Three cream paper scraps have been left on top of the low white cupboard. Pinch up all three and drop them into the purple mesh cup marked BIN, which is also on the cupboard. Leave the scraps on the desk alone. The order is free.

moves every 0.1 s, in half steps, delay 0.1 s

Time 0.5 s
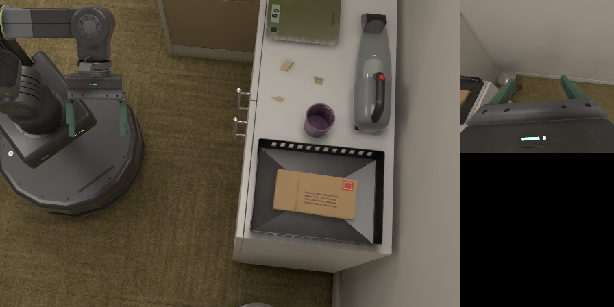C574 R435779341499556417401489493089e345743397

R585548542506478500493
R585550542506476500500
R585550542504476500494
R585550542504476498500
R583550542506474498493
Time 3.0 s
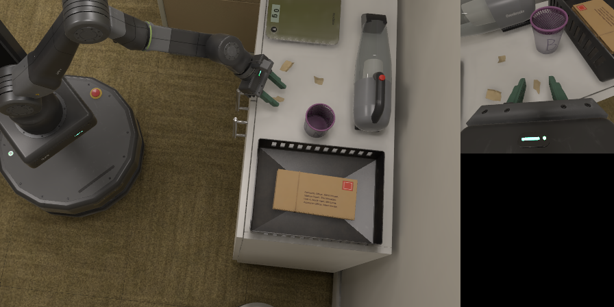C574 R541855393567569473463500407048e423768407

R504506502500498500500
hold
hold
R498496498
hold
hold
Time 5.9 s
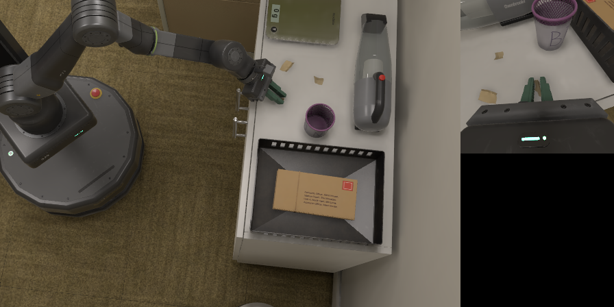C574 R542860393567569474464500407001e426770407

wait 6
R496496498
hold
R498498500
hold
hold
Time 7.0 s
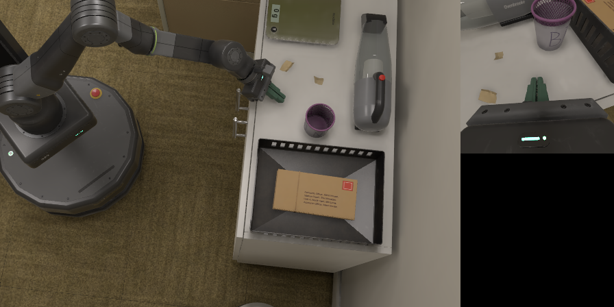C574 R542860393567569474464500407001e426770407

R502472496
R508444490500500498500
R516422482
R529414473498500498500
R545416461498500496500
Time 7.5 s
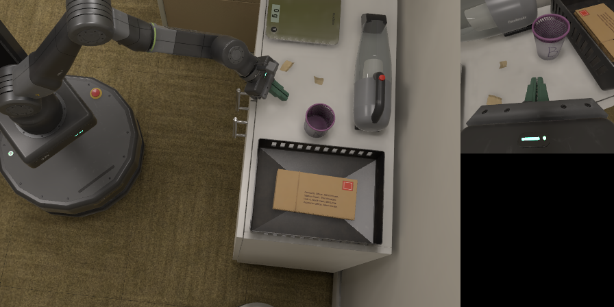C574 R545847390568568474464500407001e423767406

R557430449
R565458441498502498500
R567482439498502496500
R555504449
R535512465
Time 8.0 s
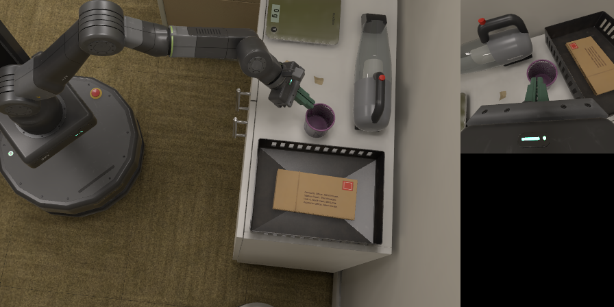C574 R562835376570566472463500407001e433777401

R518512480
R508506492
hold
R498498500
hold
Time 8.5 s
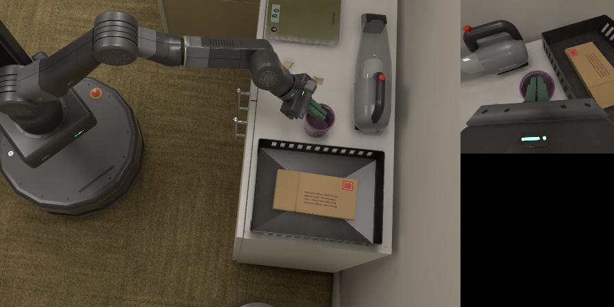C574 R566838372570566472463500407001e436780400

hold
R498498500500500500529
hold
hold
hold
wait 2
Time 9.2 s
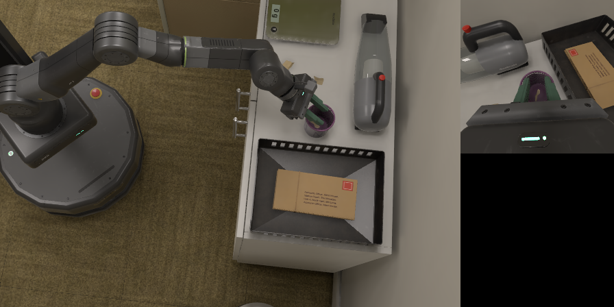C574 R566838372570566472463500407030e436780399

hold
hold
R496496504500500498506
R488490524500498500500
R475484546500496500513
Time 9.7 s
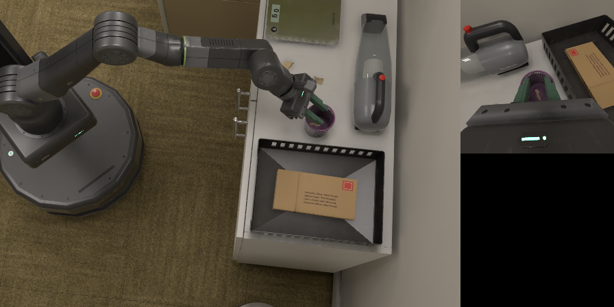C574 R565838374570566473464500407030e435779400

R465484569500496500500
R456492583500494502506
R454502591500492502500
R454510591502492502507
R454522593502492502500
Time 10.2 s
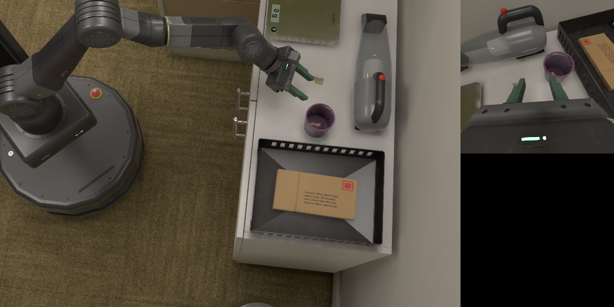C574 R554837396571567477469500405057e425770409

R454530591500490502500
R458538583500490502500
R465542573502492502500
R475540556
R483532538
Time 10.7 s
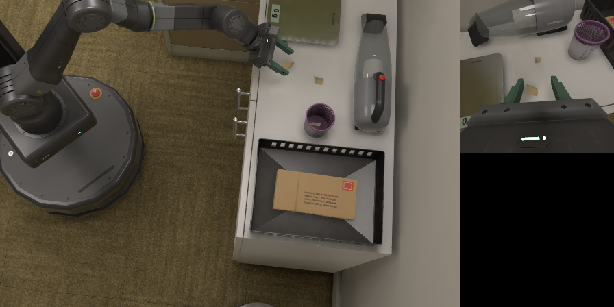C574 R545848418571568482476500403057e421768416

R492522520500498500500
R496512510
hold
R498500500
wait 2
R506514498
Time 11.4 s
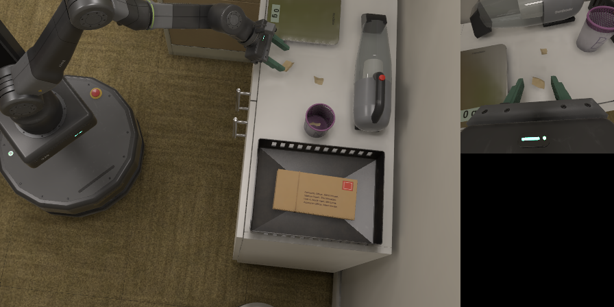C574 R544851421571568483477500403057e422769417

R514528496
R516534496
R514526498
R508520498
R502512498500500500460
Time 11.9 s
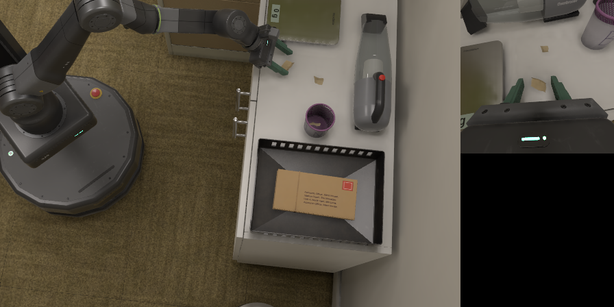C574 R547858420571568483477500403057e427774418

R498506498500500500460
R498502500500500500460
hold
R498498500500500500460
R498498498500500500490
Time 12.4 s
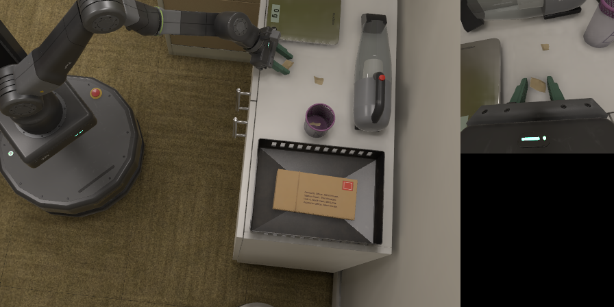C574 R547860420571568483477500403019e428774418

R498498498500500500492
R498498500500500500492
R498498500500500500491
R498498500500500500493
R498498500500500500493
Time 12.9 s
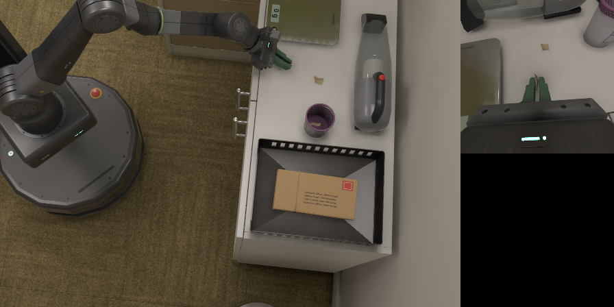C574 R547860420571568483477500403007e428774418

hold
hold
hold
hold
hold
R502476486
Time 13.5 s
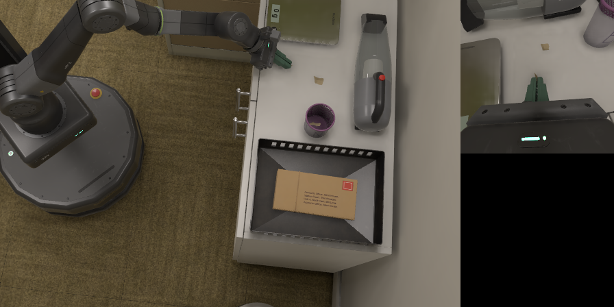C574 R547860420571568483477500403002e428774418

R509450470500502498500
R517432452500506498500
R523426438500508498500
R528430425500508498500
R532436415498508498500
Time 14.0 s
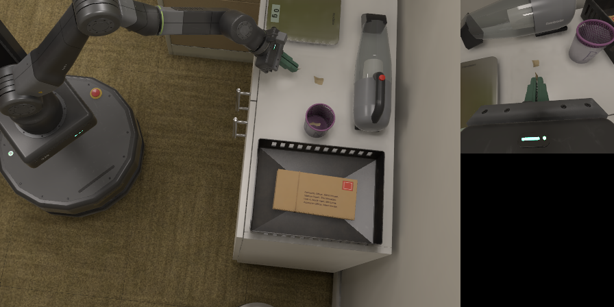C574 R552845408571568480473500404002e426771412

R534446409498508498500
R536460407500510498500
R536478403500510498500
R534492407498508498500
R527506427
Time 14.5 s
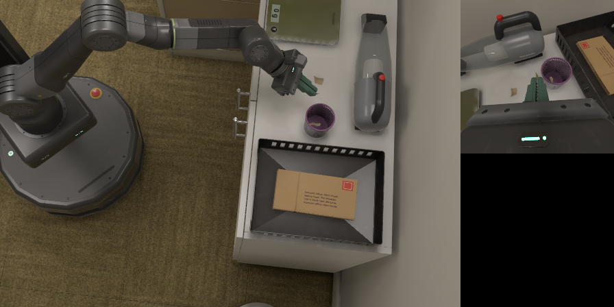C574 R562835383570567474465500406002e433777403

R519514448498504498500
R509512470
R502508486500502498500
hold
hold
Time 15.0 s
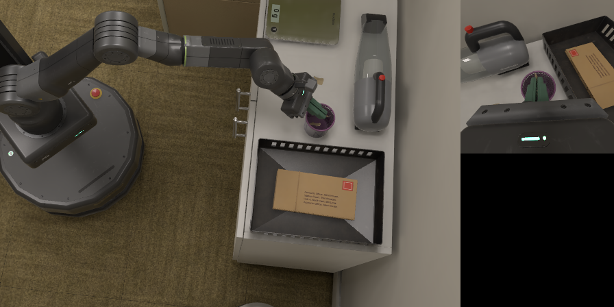C574 R567838372570566472463500407002e436780400

R498498500
hold
R498498500500500500528
hold
hold
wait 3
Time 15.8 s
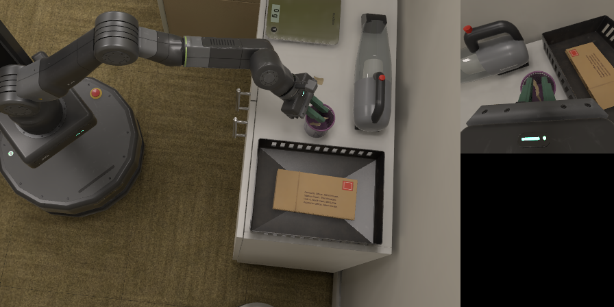C574 R567838372570566472463500407030e436780400

hold
hold
R496494504500500500505
R496482520500498500500
R497472542500498500510
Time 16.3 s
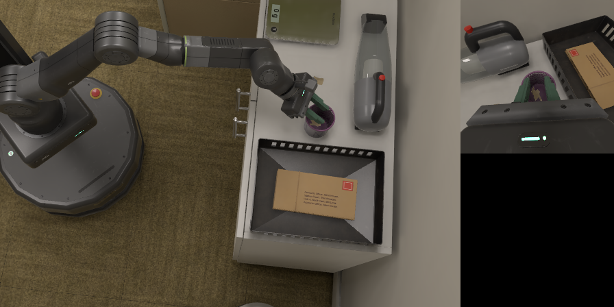C574 R566837374570566472464500407030e436780400

R497478568500496498500
R496492586500496498514
R494514594500494500500
R496536590500494500503
R498552580500496500500
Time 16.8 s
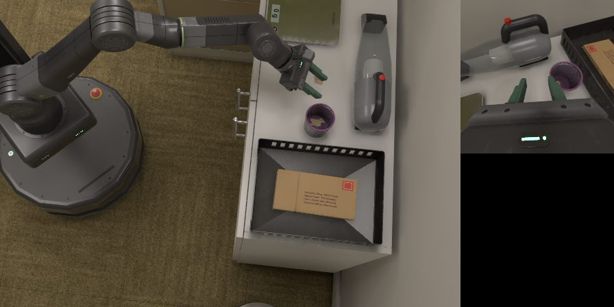C574 R566838396572565475468500405048e435779410

R499556568500496500500
R501548548
R501538528500496500500
R502522514
R500510506
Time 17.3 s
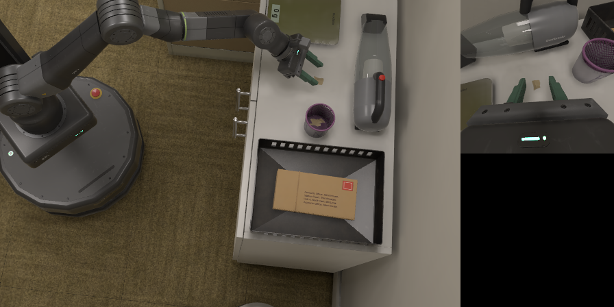C574 R567850408572565477471499404048e437784415

R498504502
hold
hold
R506512500
R514528500
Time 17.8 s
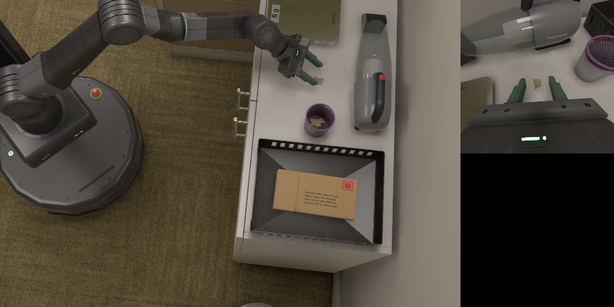C574 R567852408572565478471500404048e438785415

R516534498
R510526496
R504518496
R500510498500500498460
R500506500500500500460
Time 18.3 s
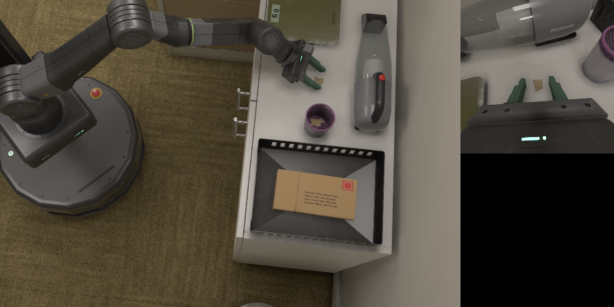C574 R570859408572565477471500404048e442790415

R498502500500500500460
hold
R498498500500500500473
R498498500
hold
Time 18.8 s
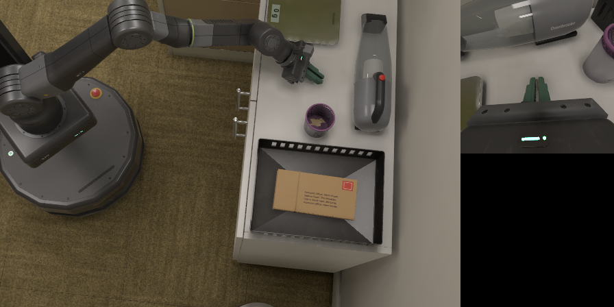C574 R570860408572566478471500404005e442790415

hold
hold
hold
hold
R496474490
R494446478500502500500
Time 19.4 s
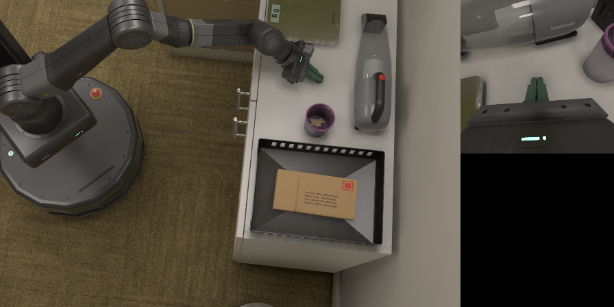C574 R570860408572566478471499404001e442790415

R493424460502504500500
R491418444500504500500
R489420430500506500500
R490430420500506500500
R488452410500506500500
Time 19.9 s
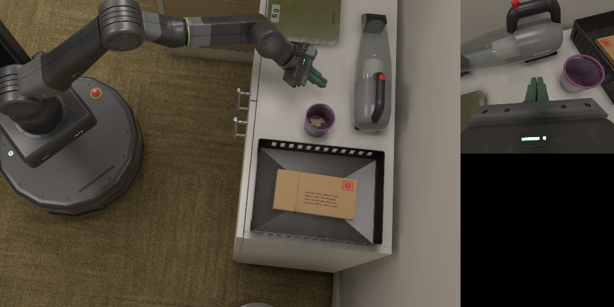C574 R569840393571566475467500406001e437782408

R488472408
R489498426500504500500
R491512448
R495516472
R496508486
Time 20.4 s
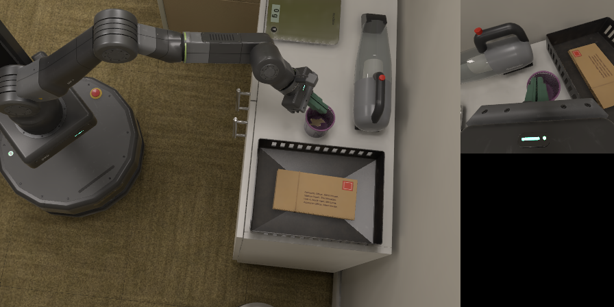C574 R567837374570566473464500407001e436780400

R496502496
hold
R498498500
hold
R498498502500500500529
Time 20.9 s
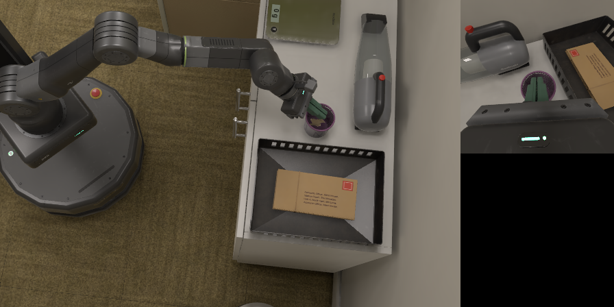C574 R567838372570566473464500407001e436780400

hold
hold
hold
hold
hold
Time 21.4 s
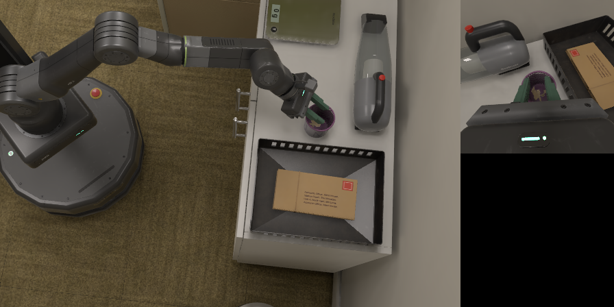C574 R567838373570566473464500407030e436780400

R496494500
R488472504
R478446508500500500540
R464424513
R452416519500500500540
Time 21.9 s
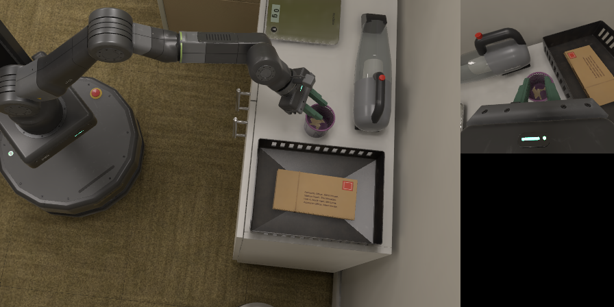C574 R562828374570566473464500407030e431775400

R442416523500500500540
R438426523500502500540
R448446519500502500540
R462464515500500500538
R480482508
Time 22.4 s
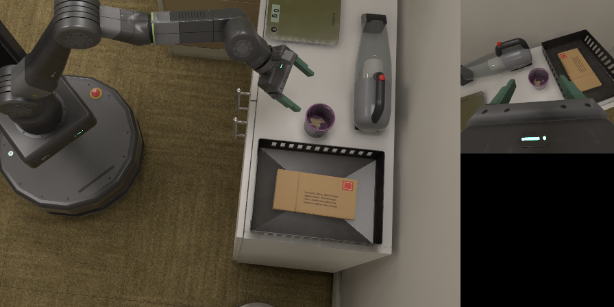C574 R549811380570566472463500407110e416763402

hold
hold
hold
hold
hold
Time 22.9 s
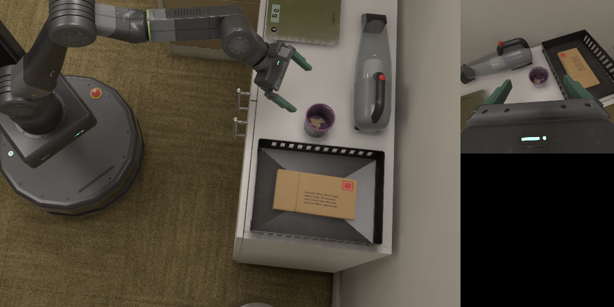C574 R548811380570566472463500407109e416762402

hold
hold
hold
hold
hold
